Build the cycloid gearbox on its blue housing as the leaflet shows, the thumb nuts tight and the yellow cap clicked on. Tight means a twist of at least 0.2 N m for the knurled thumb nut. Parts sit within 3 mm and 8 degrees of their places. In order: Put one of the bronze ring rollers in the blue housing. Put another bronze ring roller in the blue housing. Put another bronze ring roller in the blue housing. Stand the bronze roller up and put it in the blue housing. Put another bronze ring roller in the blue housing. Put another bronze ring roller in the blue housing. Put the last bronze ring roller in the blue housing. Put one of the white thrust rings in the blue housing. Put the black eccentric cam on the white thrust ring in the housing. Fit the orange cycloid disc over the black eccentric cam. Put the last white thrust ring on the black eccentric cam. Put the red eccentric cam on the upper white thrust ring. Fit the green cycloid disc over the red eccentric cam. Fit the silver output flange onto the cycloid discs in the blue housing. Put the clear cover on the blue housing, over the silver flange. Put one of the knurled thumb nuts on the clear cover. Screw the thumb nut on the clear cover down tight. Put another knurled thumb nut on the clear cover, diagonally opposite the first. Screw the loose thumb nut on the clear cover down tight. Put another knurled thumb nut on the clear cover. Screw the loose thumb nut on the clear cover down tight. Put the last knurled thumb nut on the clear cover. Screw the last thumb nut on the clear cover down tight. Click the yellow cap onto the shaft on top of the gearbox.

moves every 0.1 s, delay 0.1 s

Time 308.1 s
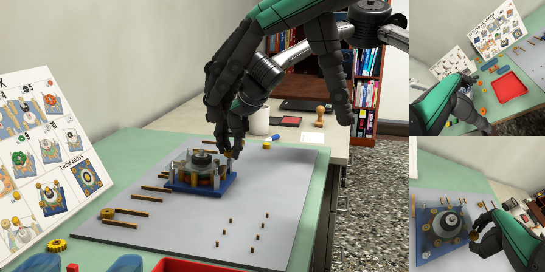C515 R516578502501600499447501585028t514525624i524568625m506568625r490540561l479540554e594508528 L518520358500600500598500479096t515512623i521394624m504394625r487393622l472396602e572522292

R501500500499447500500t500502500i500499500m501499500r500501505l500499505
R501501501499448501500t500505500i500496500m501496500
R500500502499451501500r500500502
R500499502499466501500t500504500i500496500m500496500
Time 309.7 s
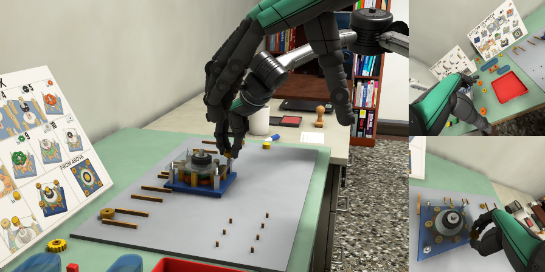C515 R516578502499600498459501591018t514531624i524564625m506563624r490540558l479540553e597513531 L518520358500600500598500479096t515512623i521394624m504394625r487393622l472396602e571522292

R500500501500554499500t502514496i499493498m500496498
R500500501500554499500t502513496i499494498e466499472
R500500501500555499500t501507498i499497499m500498499e470494470
R500499501500554499500t500501500i500501500m500500501r500500501l500500501
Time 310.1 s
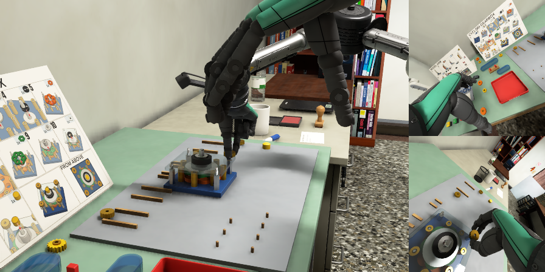C515 R515578502499600499535501594019t514530624i524564625m506563624r491541557l479541552e581511519 L518520358500600500598500479096t515512623i521394624m504394625r487393622l472396602e572522292

R501499501500540499500t501500500i500502500m500501500
Rt501499500i500502500m500501500
R500499501500490500500t502499500i500503500m500502500
R500499501500465500500t502498500i500504500m500504500e513488510
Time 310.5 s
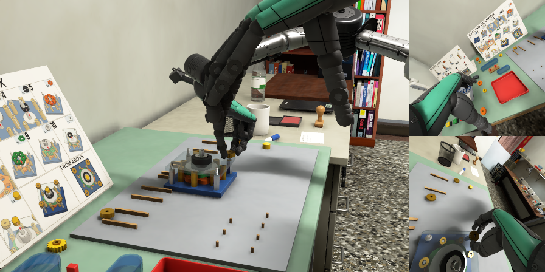C515 R516578503500600500572500570023t513527624i524566625m506564625r491541558l478541553e574511513 L518520358500600500598500479096t515512623i521394624m504394625r487393622l472396602e572522292

R501499500500451500500i500502500m500503500
R501500500500447499500
R501500500500447499500
R501500500500447500500
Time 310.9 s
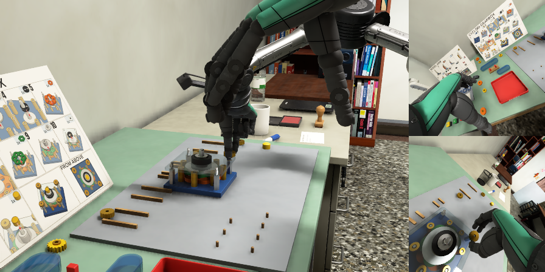C515 R516578503500600499509501600028t514525624i524568625m506567625r491541558l478541553e581507519 L518520358500600500598500479096t515512623i521394624m504394625r487393622l472396602e572522292

R501500500499447500500r500500502l500500502
R501500500499447500500m500501500r500500504l500500503
R500499500500447501500r500499503l500500503
R500499500500447501500t501501500r499499506l501499504
